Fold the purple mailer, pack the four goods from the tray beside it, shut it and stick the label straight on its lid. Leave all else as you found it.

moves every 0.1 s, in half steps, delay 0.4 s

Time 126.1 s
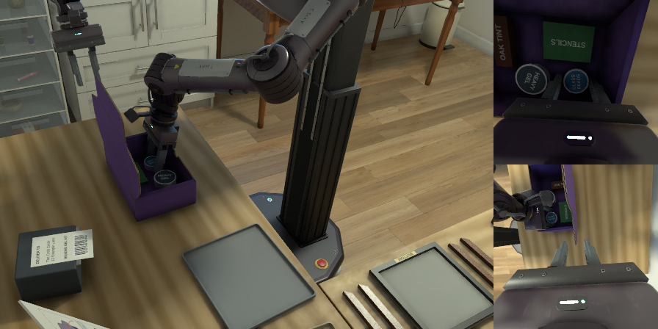C539 R415652505521593469413504451031e437576591 L452704496480597488450500587054e523613460

L518420490500508502500
L517434472501520504500e522462457
L516452458503528505500e536452446
L514466448504532507500e552458445
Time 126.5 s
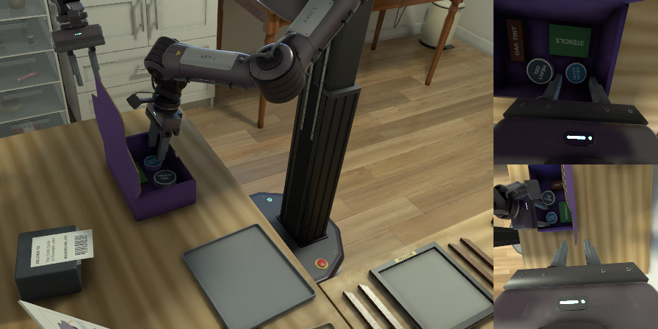C539 R415652505521593469413504451031e437576591 L455693498480597489451500587054e524611458

L513472444504536509497
L513474442504536509500
L511474443504536507497
L512474445504536507500
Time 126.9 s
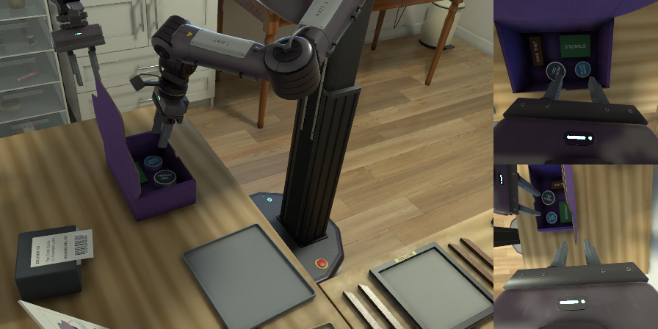C539 R415652505521593469413504451031e437576591 L458680491475597493465497594051e529603449

L512474445504534509497
L513474442502534510500
L513472442502536510497
L513474444504536509500
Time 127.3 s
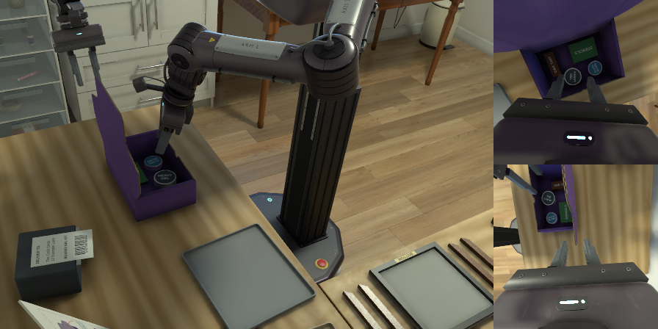C539 R416651505521593469413504451031e437576591 L460674478468595504493493600045e544596439

L513474444504536509497
L513474444502536508500
L514474446502536508497
L514474446504536509500
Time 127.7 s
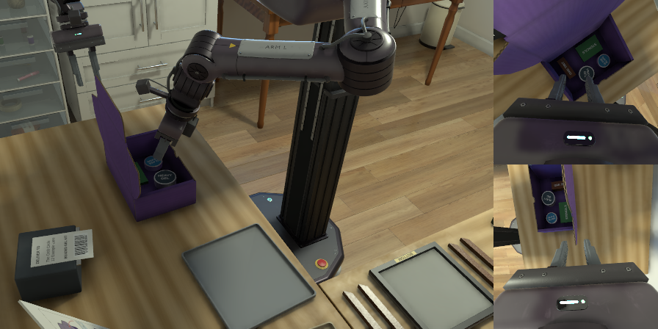C539 R415652505521593469413504451031e437576591 L463668464464592516521491597039e557590435

L515474444504534509500e497480496
L514474446502534508500
L502478451502536508500
L491484455504536507500
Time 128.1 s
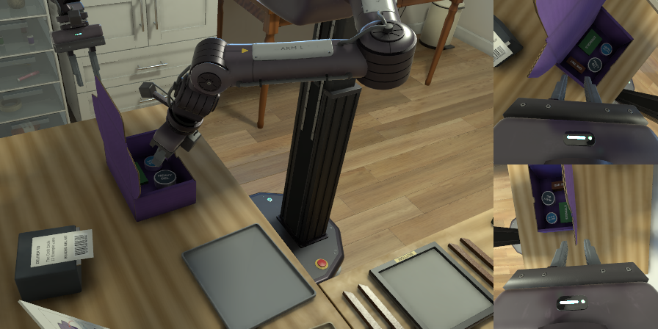C539 R415652505521593469413504451031e437576591 L466663452464589528547491588033e564586433

L474492462504534507497
L462498471502534508500
L460500481502530508500e393484525
L467500486501522506500e402480530
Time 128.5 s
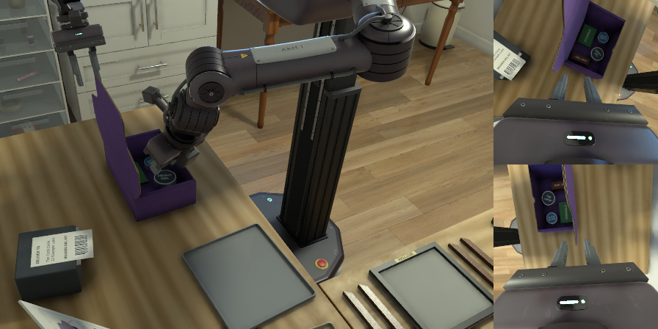C539 R416651505521593469413504451031e437576591 L467658439468586540570493571033e562582433

L484496491499512504500
L498496498
hold
hold
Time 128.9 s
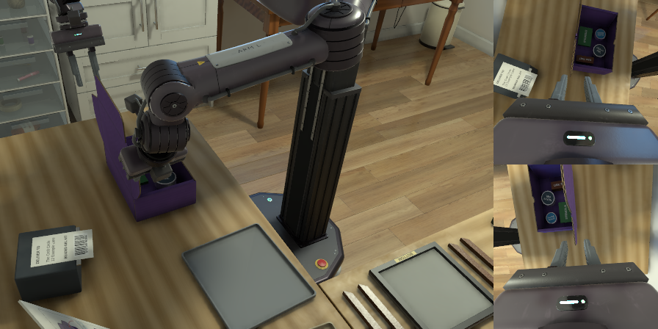C539 R415652505521593469413504451031e437576591 L459658432474583550585495552030e543580436

hold
hold
hold
hold
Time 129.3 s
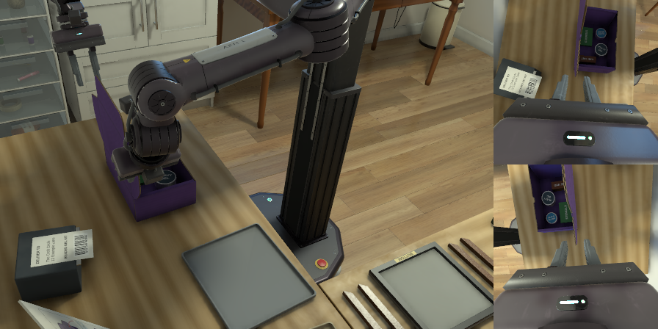C539 R416651505521593469413504451031e437576592 L458658431474583550587497550030e536578438

hold
hold
hold
L504498507
L504498509
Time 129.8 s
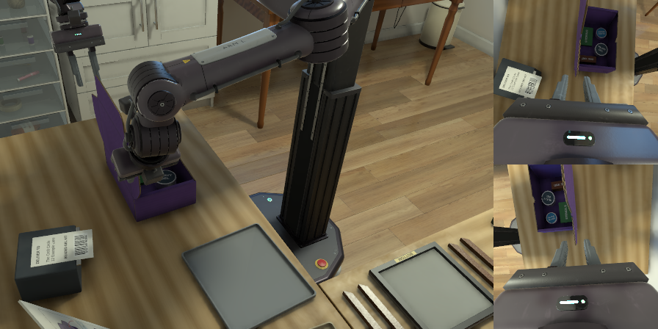C539 R415652505521593469413504451031e437576591 L458658431474583550587497550030e536578438

hold
hold
hold
R509516496498498502500 L500512512498498502500
R515534491496498503500 L496524521496496503500
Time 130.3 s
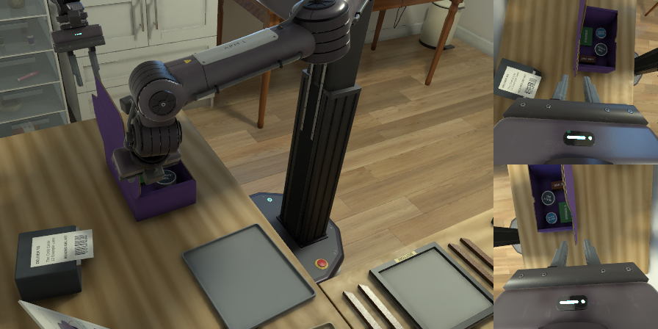C539 R415652505521593469413504451031e437576591 L458658432474583550587497550030e537578437

R518542488496498503500 L496528523
R516542489498500502469 L494526522498498502470
R513536491498500502500 L492524520
R507528495 L495518515
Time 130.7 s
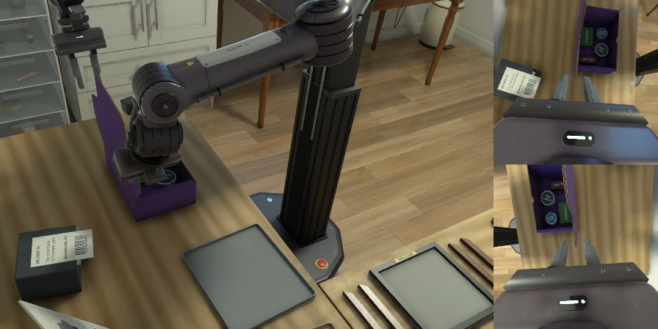C539 R417655504520593468413502450031e437578591 L457661433473583549586498551030e539580437

R506514499 L498510513
L501502506
hold
hold
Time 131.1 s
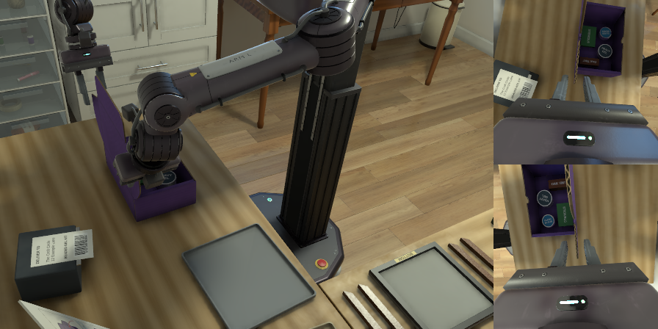C539 R419663501519593467413500450031e438582590 L456666436472583548586499552026e540583437

hold
hold
hold
R501496504 L502498502
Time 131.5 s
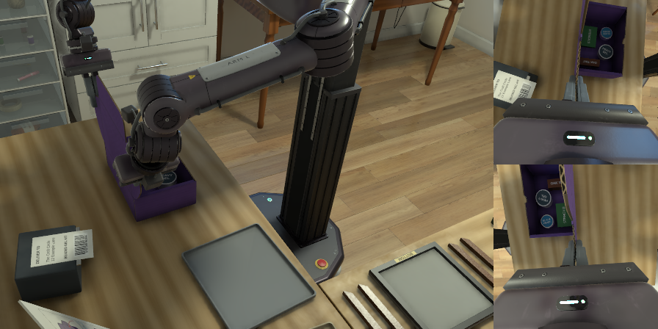C539 R420664501519593467413500450002e438583589 L455667437471583548586500552002e539584437

hold
R499496506
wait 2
R506498509498516502500 L511498506498484502500
R513498512497530505500 L518500511497470505500
R519498513497534505500 L523500514497466505500
R516498511496536503500 L521500514499466504500
R512500510495536503500 L517500513499466506500
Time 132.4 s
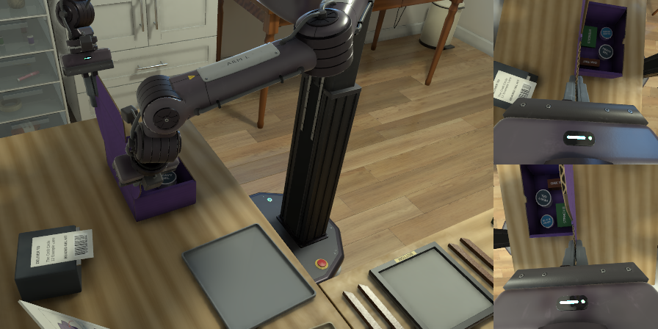C539 R419664501519593468413500450002e438583589 L455667437471583548586499552002e539584437

R512500508495536505500 L515500513497464507500
R514500507495536503500 L513500516499464506500
R516498507495536503500e502510520 L515502515499466506500
R516500507493536504500e503510514 L514502518500466508500
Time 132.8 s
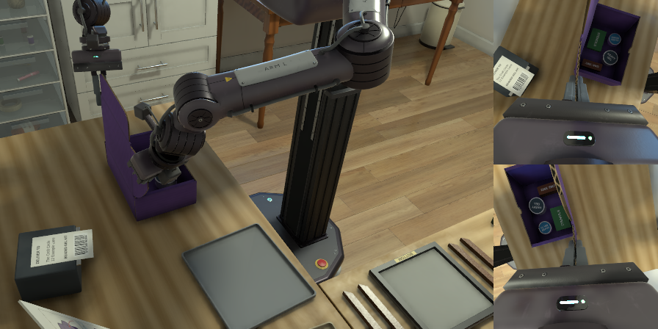C539 R423664502507592462404496473002e437587599 L459667439458582538571503570002e557587434

R513500506493536504500 L514502518500464508500
R513500504493536504500 L512502518499466506500
R513500504492534502500 L509502516501466506500
R515502503492534502500 L509504516502466508500
